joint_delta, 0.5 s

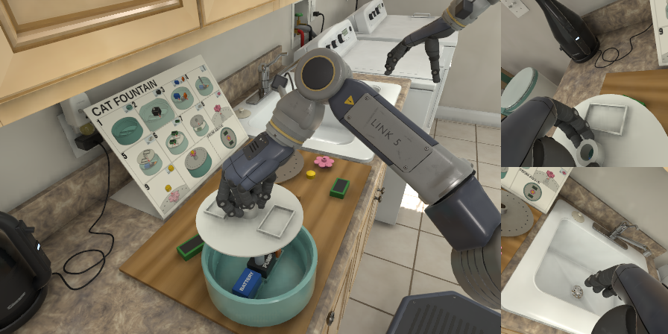R joints 28 108 -77 119 -105 94 -89, 404 -48 1145, 0 0 -100, 100 0 0, 96, tips 15 -12 123, 21 106 124, 4 106 125, -13 107 122, -28 104 102. L joints 76 71 -62 92 37 -95 52, 470 528 1083, 0 0 -100, -56 -83 0, 23, tips 15 -29 123, 23 -67 125, 6 -67 124, -10 -42 56, -22 -42 51. Torso joints 639. Base. Camera 197 817 1441, 55 -60 -58, -77 -64 -6

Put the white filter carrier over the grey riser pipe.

R500500500500499500500500 L550472496530493508478485t503476492i498514496m500511496r500500500l500500500 B500500500
